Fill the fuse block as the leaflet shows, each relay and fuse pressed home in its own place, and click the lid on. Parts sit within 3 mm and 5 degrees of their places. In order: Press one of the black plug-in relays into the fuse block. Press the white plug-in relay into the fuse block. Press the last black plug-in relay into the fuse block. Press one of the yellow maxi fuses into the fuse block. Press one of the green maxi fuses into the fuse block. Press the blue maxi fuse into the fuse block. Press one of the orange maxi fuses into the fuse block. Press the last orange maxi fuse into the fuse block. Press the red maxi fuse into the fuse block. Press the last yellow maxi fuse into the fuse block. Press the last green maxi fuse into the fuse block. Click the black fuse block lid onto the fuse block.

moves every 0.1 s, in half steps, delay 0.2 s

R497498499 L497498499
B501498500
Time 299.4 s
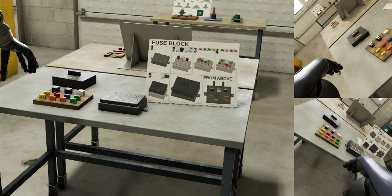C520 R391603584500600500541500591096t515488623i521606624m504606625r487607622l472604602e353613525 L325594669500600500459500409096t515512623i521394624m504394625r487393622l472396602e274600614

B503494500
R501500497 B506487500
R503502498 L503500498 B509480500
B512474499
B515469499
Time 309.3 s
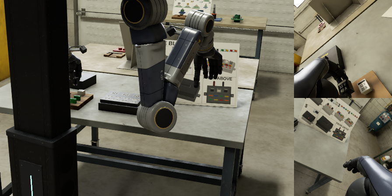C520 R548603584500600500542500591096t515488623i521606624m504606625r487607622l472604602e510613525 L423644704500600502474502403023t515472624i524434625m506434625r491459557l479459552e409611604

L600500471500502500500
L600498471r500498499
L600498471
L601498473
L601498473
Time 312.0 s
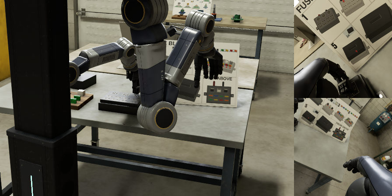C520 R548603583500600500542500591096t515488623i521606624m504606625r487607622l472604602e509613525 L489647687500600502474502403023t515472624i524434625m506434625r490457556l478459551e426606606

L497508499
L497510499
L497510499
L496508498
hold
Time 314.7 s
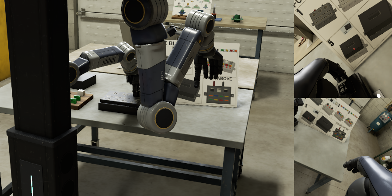C520 R548603583500600500542500591096t515488623i521606624m504606625r487607622l472604602e509613525 L490651687501600501474501403027t515473624i524432625m505431625r490457556l478459551e425607606

L497496499t500503500r500501502l500501501
L497482499m501501500r500503503l501503503
L496466500t500504500i500496500m501497500r500502506l500502505
L483456504r500501504l500501503
L464458507l500500502
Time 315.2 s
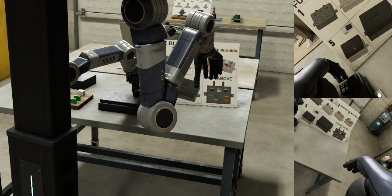C520 R548603583500600500542500591096t515488623i521606624m504606625r487607622l472604602e510613525 L489648687501600501474501403035t514478624i524429625m506429625r490460560l479461554e426607606

L436470515r500500502l501500502
L413484523
L401498524r500500502l501500502
L398502526r500500502l500500502
L398504526r500500502
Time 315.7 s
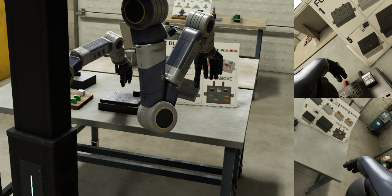C520 R548603583500600500542500591096t515488623i521606624m504606625r487607622l472604602e510613525 L471642692501600501474501403040t514481624i524426625m506426625r490460563l479461558e419609604

L399504525503500501500r500500502
L399504525l500500501
L399506525
L401510524500502500500
L405516523
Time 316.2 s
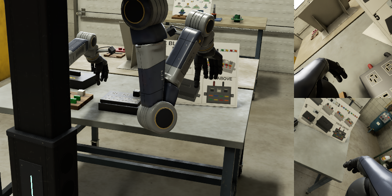C520 R548603583500600500542500591096t515488623i521606624m504606625r487607622l472604602e510613525 L443643699501600502474502403040t514481624i524426625m506426625r490460566l478461560e412611601

L422528519
L442534514
L468532506
L488524500
L498514497
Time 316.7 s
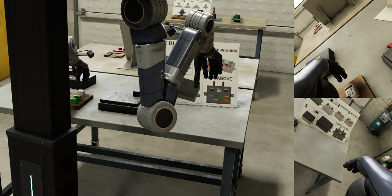C520 R548603584500600500542500591096t515488623i521606624m504606625r487607622l472604602e510613525 L425651704501600502473502404040t514481624i524426625m506426625r490460566l478461560e409611602

hold
hold
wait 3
L502498499
hold
hold
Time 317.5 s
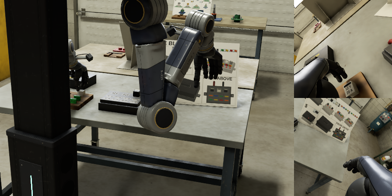C520 R548603584500600500542500591096t515488623i521606624m504606625r487607622l472604602e510613525 L425653704501600502473502404040t514481624i524426625m506426625r490460566l478461560e409611602

hold
L499516498
L501532497t501497500i500504500m500504500
L501532497t501489500i500512500m500511500
L499520498m500511500
Lt500491501i499505500m500505500
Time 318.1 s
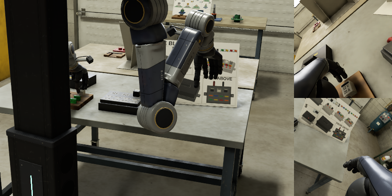C520 R548603583500600500542500591096t515488623i521606624m504606625r487607622l472604602e510613525 L425657704501600502473502404036t515479624i524428625m506428625r490460566l478461560e409612601

Lt500499500m500500499
L498504497t501491497i499505498m500504498r500500498l501499498
Lt501484495i499509497m499508497r500500497
L498500497t502482494i499510497m499509497r500500497l501500497
L498488497t502481495i499510498m499509497r500500497l501500497
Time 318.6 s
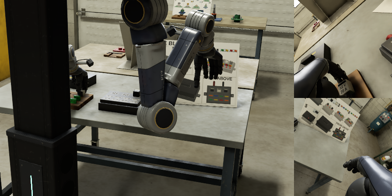C520 R548603583500600500542500591096t515488623i521606624m504606625r487607622l472604602e510613525 L425658704501600502473502404024t515473624i524435625m507434625r490460565l479461559e409612601

L499474498r500500497
L501458497t501482495i498511497r500500497l500500498
L505450497r500500497l500500498
L525446491
L551448486i499510497m500509497r500499497l500499498
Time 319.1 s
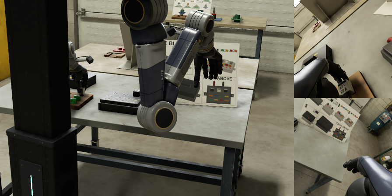C520 R548603584500600500542500591096t515488623i521606624m504606625r487607622l472604602e510613525 L425652704501600502473502404023t515473624i524435626m506435625r490460560l479461555e409611602

L577464479
L598482475
L605492470r499499499l500499499
L606496469
L607498471
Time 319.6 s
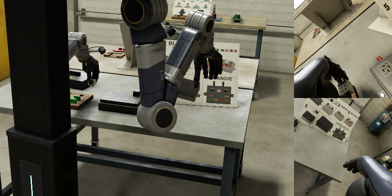C520 R548603584500600500542500591096t515488623i521606624m504606625r487607622l472604602e510613525 L442643700501600502473502404023t515473624i524435626m506435625r491459557l479460552e411611601

L603500471r500499499l500499499
L591502475
L576506477
L550512485
L523516492
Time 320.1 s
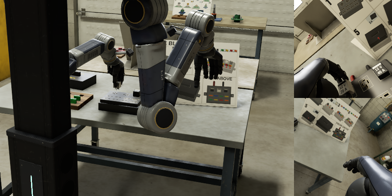C520 R548603583500600500542500591096t515488623i521606624m504606625r487607622l472604602e510613525 L472644692500600502473502404023t515473624i524435626m506435625r490458556l478458551e419609604

L507510496
hold
L497500499
hold
hold
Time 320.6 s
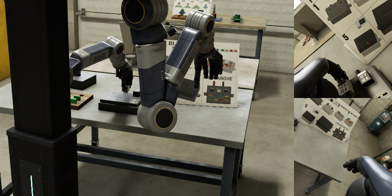C520 R548603583500600500542500591096t515488623i521606624m504606625r487607622l472604602e509613525 L477646690500600502473502404023t515473624i524435626m506435625r490458556l478458551e420609604

L498500501502498499500
L499500503503498501500
L498504501
L497504499
L497506499
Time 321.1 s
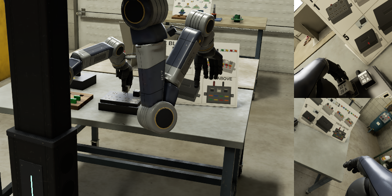C520 R548603583500600500542500591096t515488623i521606624m504606625r487607622l472604602e509613525 L478647691500600503474503403023t515473624i524435626m506435625r490458556l478458551e420609604

L499506498
L499508498
L499510498
hold
hold
